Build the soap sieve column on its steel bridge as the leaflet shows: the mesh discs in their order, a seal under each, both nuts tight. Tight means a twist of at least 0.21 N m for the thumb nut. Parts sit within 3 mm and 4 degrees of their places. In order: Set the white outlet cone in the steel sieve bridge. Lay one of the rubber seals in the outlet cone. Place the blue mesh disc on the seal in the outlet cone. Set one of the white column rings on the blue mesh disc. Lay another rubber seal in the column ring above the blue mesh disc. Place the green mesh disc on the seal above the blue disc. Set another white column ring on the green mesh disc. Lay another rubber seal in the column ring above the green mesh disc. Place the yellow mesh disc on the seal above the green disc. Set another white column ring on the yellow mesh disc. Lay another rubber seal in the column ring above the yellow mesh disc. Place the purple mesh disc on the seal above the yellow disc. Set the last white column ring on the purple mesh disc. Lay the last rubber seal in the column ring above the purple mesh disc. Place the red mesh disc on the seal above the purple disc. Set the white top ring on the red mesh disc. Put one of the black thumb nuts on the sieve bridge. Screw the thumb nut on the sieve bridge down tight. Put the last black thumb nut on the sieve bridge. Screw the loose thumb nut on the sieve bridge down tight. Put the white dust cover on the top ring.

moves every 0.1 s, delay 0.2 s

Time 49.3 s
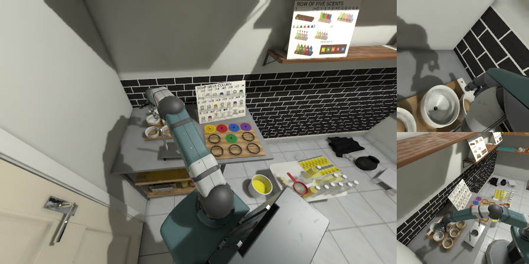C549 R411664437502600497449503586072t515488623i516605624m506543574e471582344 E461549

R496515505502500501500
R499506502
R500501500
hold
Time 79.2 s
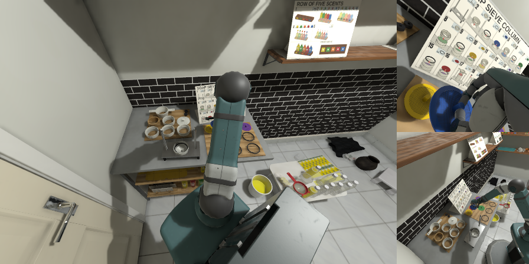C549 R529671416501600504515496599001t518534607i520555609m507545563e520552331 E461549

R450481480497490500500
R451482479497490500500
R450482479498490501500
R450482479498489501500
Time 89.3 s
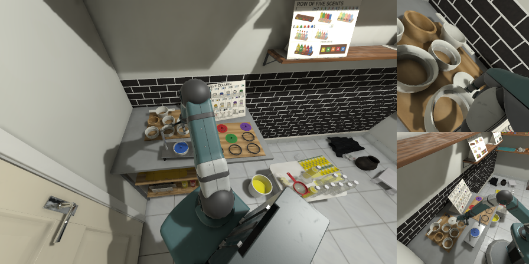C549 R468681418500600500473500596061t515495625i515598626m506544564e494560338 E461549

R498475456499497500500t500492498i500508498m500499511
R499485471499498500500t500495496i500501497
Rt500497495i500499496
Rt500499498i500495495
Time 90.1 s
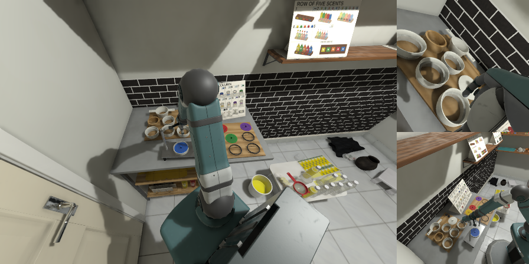C549 R467668400500600500469500595047t515504623i515588623m506544574e497546321 E461549

R501515529500502500500t500494499
R501522532500502500500
R502524531501502500500
R502522522
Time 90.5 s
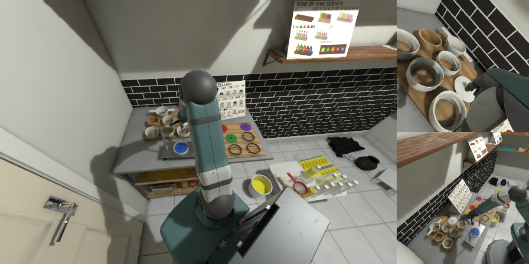C549 R468670408500600499471501596070t515489623i515606624m506544574e496550327 E461549

R501518512
R500511505
hold
R501501500
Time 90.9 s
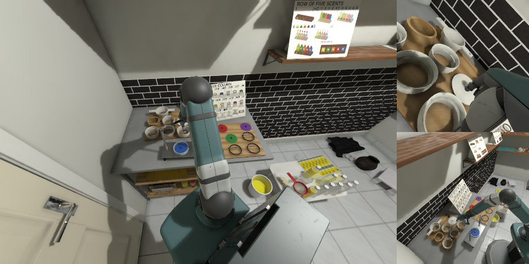C549 R468679417500600500473500596071t515488623i515606624m506544574e494558336 E461549

hold
hold
hold
R500509499
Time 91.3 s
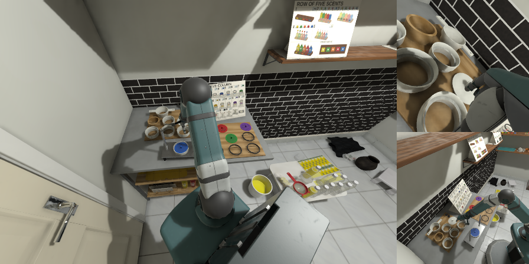C549 R468680418500600500473500596071t515488623i515606624m506544574e494559337 E461549

R500518500
R500520500
R500517500
R500510500
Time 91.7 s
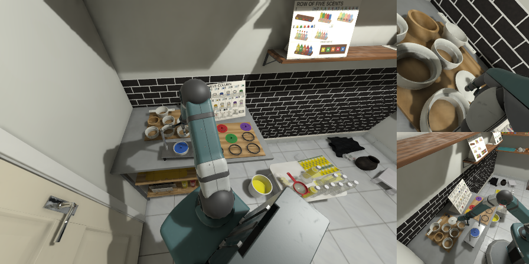C549 R468685417500600500473500596071t515488623i515606624m506544574e494561339 E461549

hold
hold
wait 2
Rt500510502i500495502
Rt500516501i500489502
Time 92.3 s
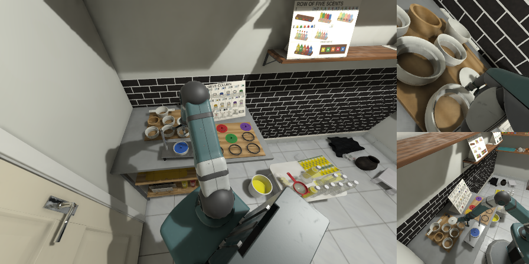C549 R468689418500600500473500596072t515488623i515606624m506544574e493564342 E461549

Rt500510501i500492501
Rt500505502i500495502m500500499
Rt500508503i500489504m500500497
Rt500514503i500485504
Ri500486504m500500497
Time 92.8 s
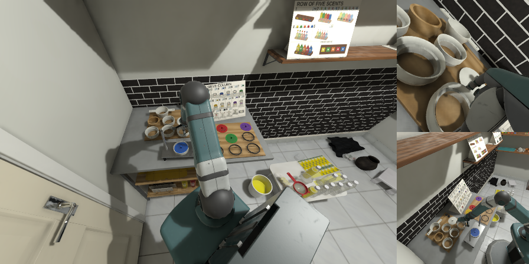C549 R468689417500600500473500596066t515493624i515604624m506544574e493564342 E461549

Rt500517502i500484504m500500497
Rm500500497
Ri500485504m500500497
hold
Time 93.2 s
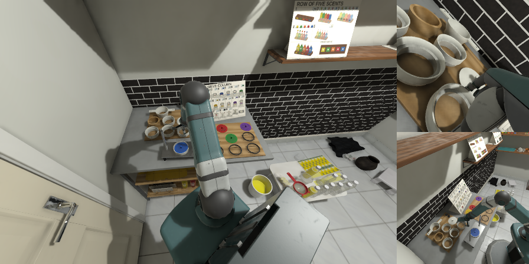C549 R468689418500600500473500596066t515493624i515604624m506544570e493564342 E461549

R500501499499500500500m500500497
R500499499
R500497500
R500491500m500500497
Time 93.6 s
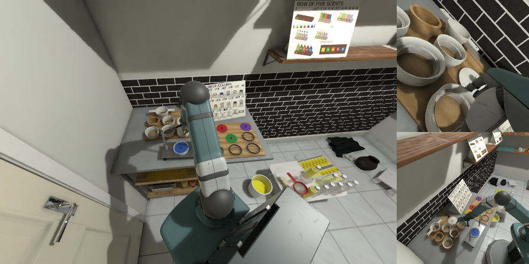C549 R468688417500600500473500596066t515493624i515604624m506544567e493564342 E461549

R500483499
R500476491
R500471481500499500500m500501499
R499468471500498500500
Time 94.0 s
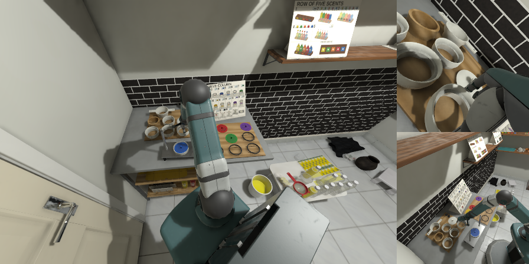C549 R468683417500600500473500596066t515492624i515603625m506544563e494562339 E461549

R498468463499498500500
R498471457499497500500
R497475454499497500500
R497480453499496500500
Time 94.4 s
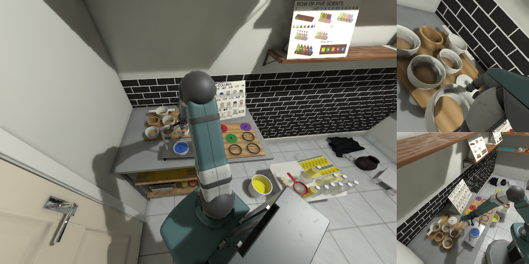C549 R468670403500600500471500596067t515492624i515603625m506545563e496550327 E461549

R498484453499496500500
R500490455499496500500
R502496461499497500500
R502504474
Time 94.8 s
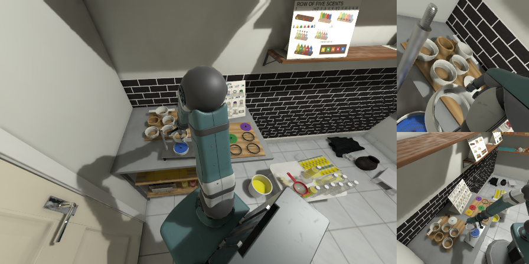C549 R467662383500600500465500594067t515492624i515603625m506545563e499540310 E461549

R500510486499499500500
R499508494
hold
R500500500
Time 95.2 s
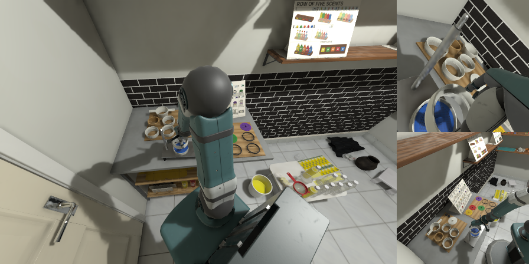C549 R468664373500600499463501593067t515492624i515603625m506545563e500537303 E461549

hold
hold
hold
R500506499501499500500
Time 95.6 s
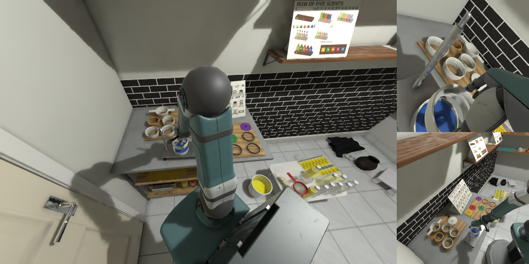C549 R468664373500600499463501593067t515492624i515603625m506545563e500537304 E461549

R500511498502499500500
R500514498
R501514499501500500500
R500511500
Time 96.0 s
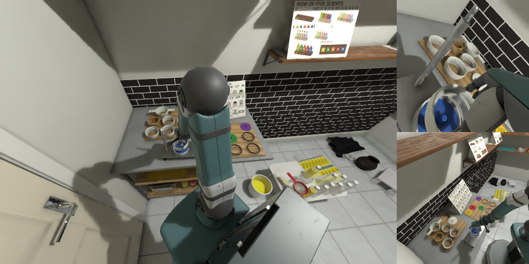C549 R468667373500600501462499593067t515492624i515603625m506545563e499538306 E461549

R500507500
R500505500
R500504500
R500504500
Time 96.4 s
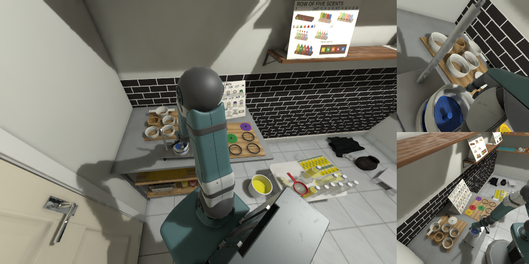C549 R468671373500600501462499592067t515492624i515603625m506545563e498540310 E461549

R500503500
R500503500
R500503500
hold
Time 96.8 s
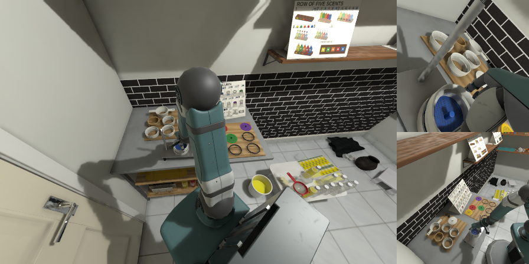C549 R468673373500600501462499592067t515492624i515603625m506545563e497541312 E461549

hold
Rt500513502i500490503
Rt500504501i500497501
Rt500499500i500501500
Rt500497500i500503499
Rt500496499
hold
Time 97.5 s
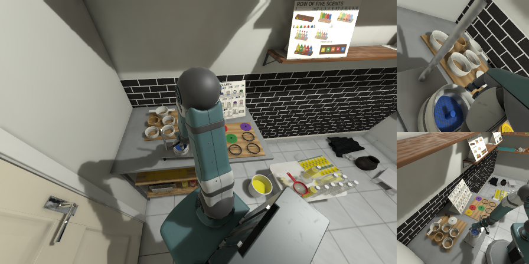C549 R468674373500600501462499592069t515491624i515604624m506545563e496542313 E461549

R500499500
R500491500m500499504
R500483500m500498507
R501480500t500501500m500499509
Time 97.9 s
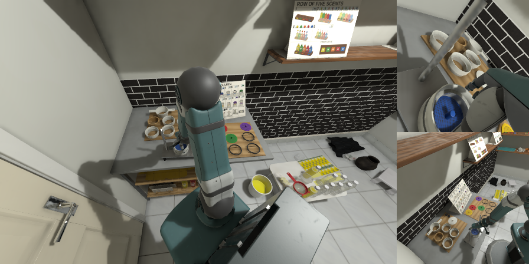C549 R468674373500600501462499592074t515487623i515606623m506545563e497541313 E461549

R500482500i500499500
R500489501m500501505
R500496500
R500499500
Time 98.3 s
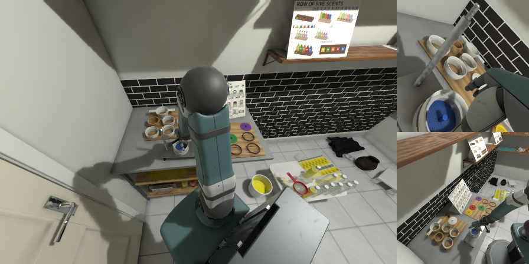C549 R468666373500600501462499592073t515487622i515606624m506543571e499538306 E461549

hold
hold
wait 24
R502489501t500506502i500495502
R504477502500501500500t500515502i500482497
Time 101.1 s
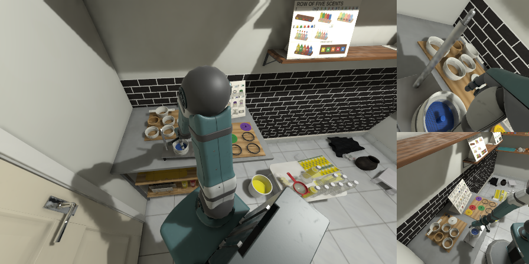C549 R468665373500600501462499592072t515488622i515605623m506544574e500538305 E461549

R510465503499503500500
R516458505499505500500t500511500i500487494
R522455508498506500500i501488484
R527455510498508499500i501488487
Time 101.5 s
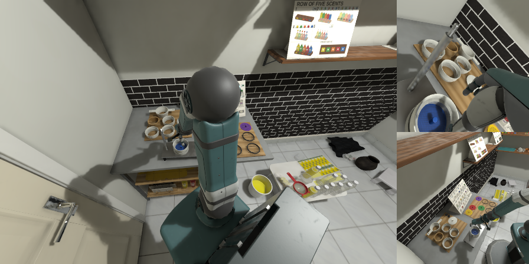C549 R470656374500600501464499593053t515498624i515589623m506544574e504535296 E461549

R533458511498509499500t500499497i501490490
R539465512498511499500t500504494i501491497
R547481514498513499500t501511486i502488499
R553497516498514499500t500511484i501490500
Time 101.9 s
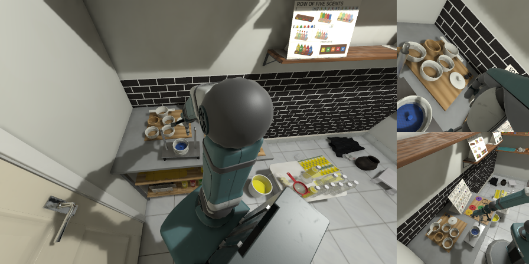C549 R481637377500600499475501597041t515504624i516575608m506544574e510533282 E461549

R554511517499514499500t500510487i500495500
R554518517500514499500t500508493i500497500
R553522516500513499500t501510498
R552524516500512499500t501511499i500499500
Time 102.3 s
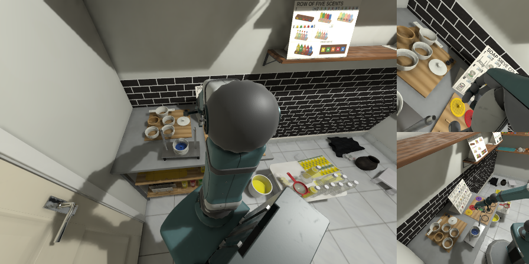C549 R501634383500600496495504600023t516516609i518564608m506544574e511533282 E461549

R552525517500512499500
R552525517500511499500t500500499i500497499
R552525516500511499500t501500500i500499500
R552525516500511499500t501502500
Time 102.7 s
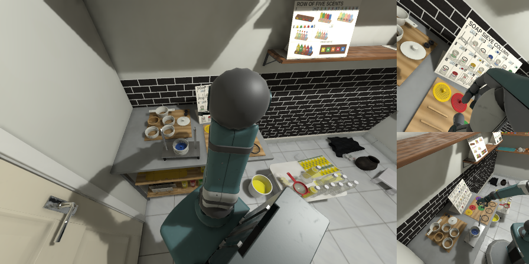C549 R521643390499600496513505599011t517528606i518563608m506544574e513534295 E461549

R552525516500510499500i500501500
R551526515500509499500t500500499i500499500
R551526515500509500500t500502500i500501500
R551526515500509500500
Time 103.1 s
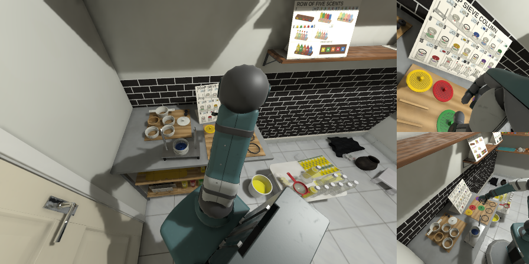C549 R542654397498600495529505596009t518529606i518562608m506544574e520539310 E461549

R551525515500508499500i500501500
R550525515500507499500
R549526515500507500500
R550527514500507500500
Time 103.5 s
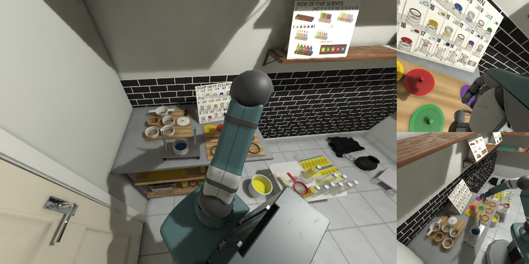C549 R563664404497600494541507591008t518531606i518563608m506544574e531548322 E461549

R550528514500507500500
R547529514500506500500
R541530512500505500500
R533530509500504499500
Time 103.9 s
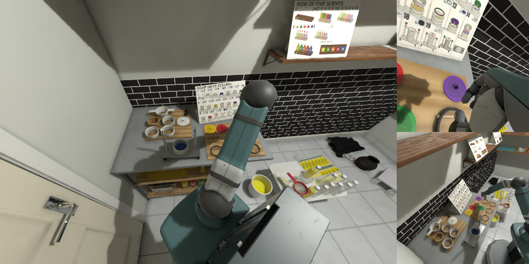C549 R583675411496600493550508586007t518531606i518563608m506544574e542560332 E461549

R522526505
R511521503501501499500
R504513501
hold
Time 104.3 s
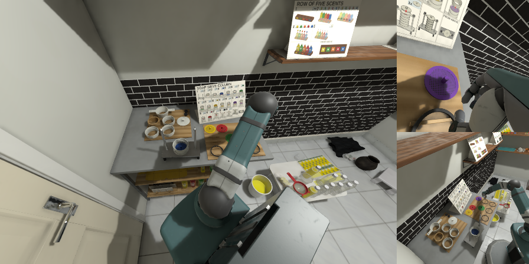C549 R597686415495600493555509583007t518531606i518563608m506544574e550572338 E461549

R501501499500500500500
hold
hold
R500509500
